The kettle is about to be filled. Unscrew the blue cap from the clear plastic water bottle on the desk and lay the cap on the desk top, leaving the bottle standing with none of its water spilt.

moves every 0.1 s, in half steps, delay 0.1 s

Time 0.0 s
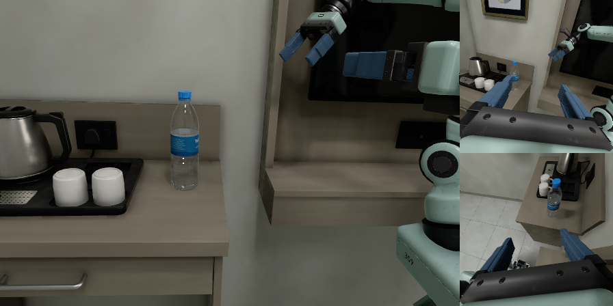C520 R542514459438573471456499590094e634484428 L551509363466507594594504534094e645494301

hold
R489506487501504506500 L500500500490502527500
R469514469501512514500 L500500500476506568500
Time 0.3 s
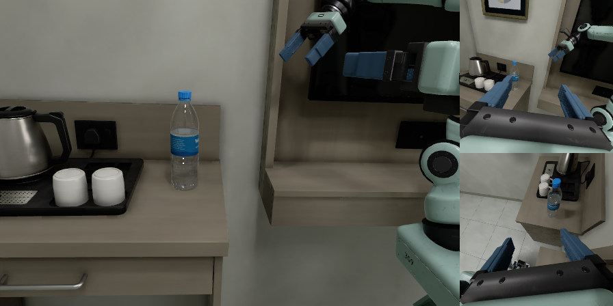C520 R542514459438573471456499590094e634484428 L551509363466507594594504534094e645494301

R445526447500520522500 L500500500463508608500
R426536434498528528500 L500500498457510628462
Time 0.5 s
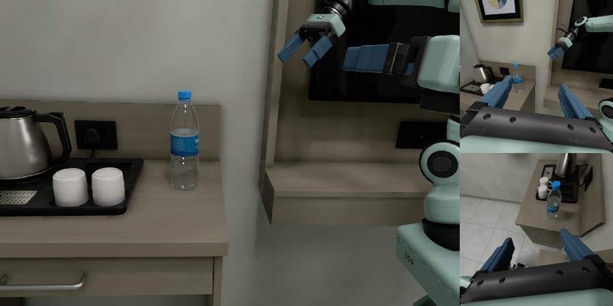C520 R539516456435571473459497591094e635484427 L551509363466507594592525531094e645494301

R414546433499532530500 L500500498453510635500
R406556440497536532500 L500500500453510635500
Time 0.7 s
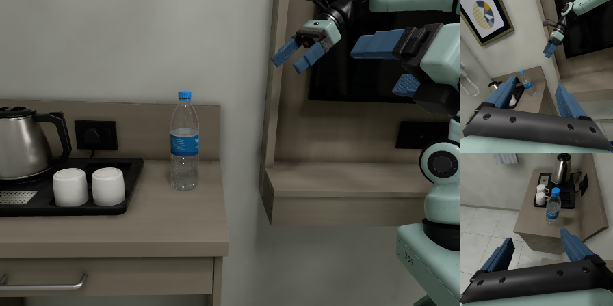C520 R533519450427565478466495594094e637484423 L551509363466507594577560523065e645495300

R404566454497538530500 L500500500453510635500
R403572470494540529500 L500500500453510635500e498518474
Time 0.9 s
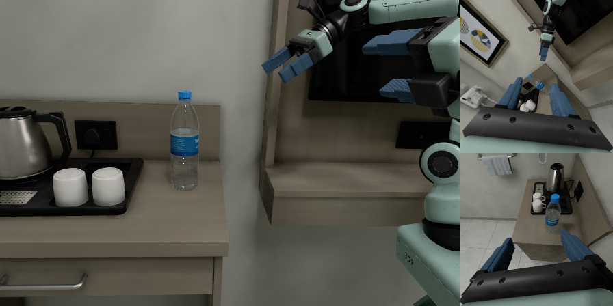C520 R525523445420558485476493597094e639484421 L551509363466507594549586511056e645496298

R417566487496536524500 L500500500458508620500
R438554497496530518500 L500500502468506593500
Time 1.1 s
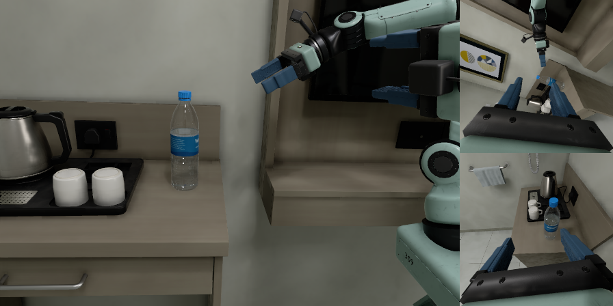C520 R519527443416553491485493599094e637484422 L551510363466507594523597501056e644497297

R456540506497524512500 L500500502476504568500
R467534509497518508500 L500500500481504554500
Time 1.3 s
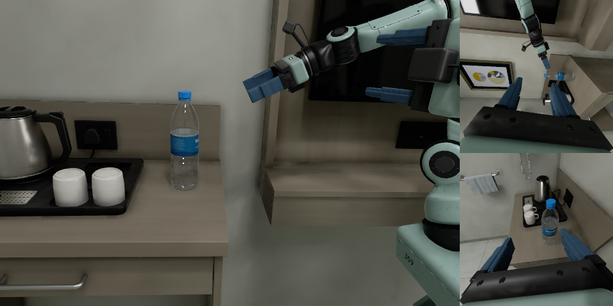C520 R513532443412547498495494600094e635484428 L551509363466507594492599490056e644499294

R469532509499516506500 L500500500482504550500
R465538509499518506500 L500500500481504556500
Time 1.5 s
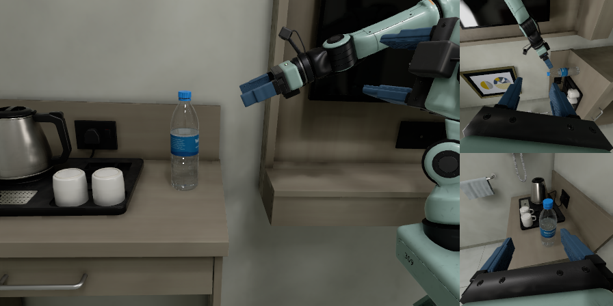C520 R510535443411545503501495600094e633484435 L551510363466507594476596484056e644499294

R451552516497526510500 L500500500473506579500
R438562527495534512500 L500500498463508606500
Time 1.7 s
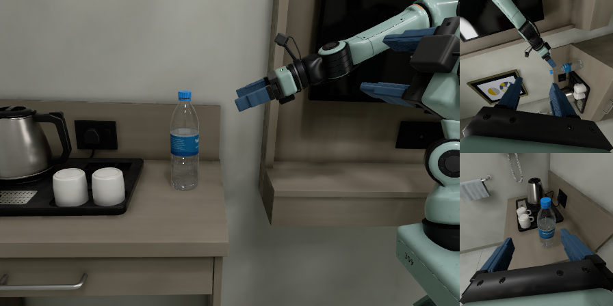C520 R507538444410544507505495600094e630485443 L551509363466507594462590480056e644500293

R435566534495538514500 L500500500457510624500
R443558535495536512500 L498500500453510633500
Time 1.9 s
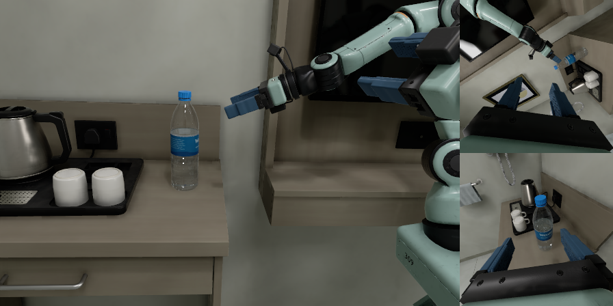C520 R501544447410540516517497599094e623487449 L551509363466507594434569471056e644501291

R464540525 L500500500453510635500e488534459
R483520514499512506500 L500500500454510637500
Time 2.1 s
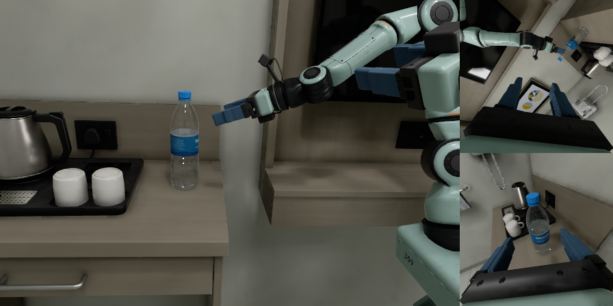C520 R497549449411538525527499596094e614490452 L551509363466507594413536466056e643503289

R496506504500504502500 L502500500454510637500
R500502502 L500500500452510637500
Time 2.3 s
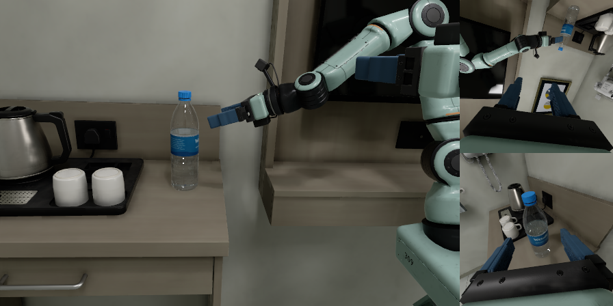C520 R495551450411537527529500596094e610491452 L551509363466507594406506466056e642506285

L500500500452510637500
L500500500457508626500
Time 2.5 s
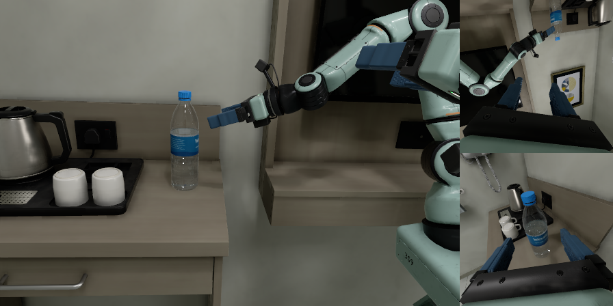C520 R495551450411536528530500595094e609491452 L551510363466507594414456473056e641509281

L500500500470506589500
hold
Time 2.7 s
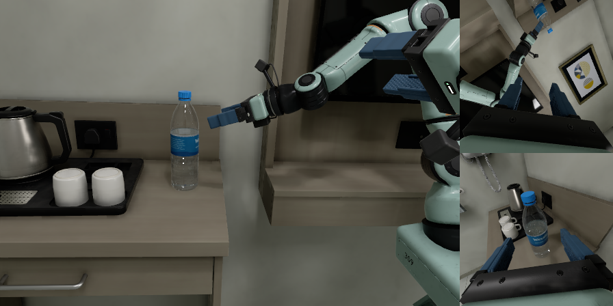C520 R495551450411537528530500595094e609491452 L551509363466507594435426482056e639513278

hold
hold
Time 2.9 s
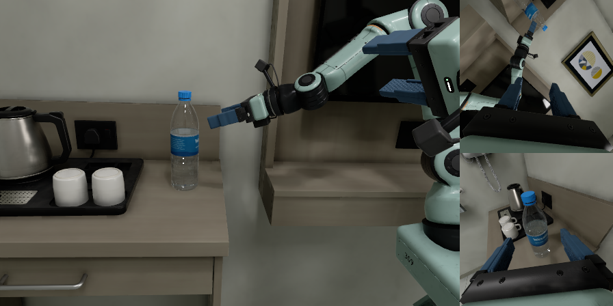C520 R495551450411537528530500595094e609491452 L551510363466507594445418486056e638516276

L500500500500500500500
hold
R490512503 L497504508492504501500
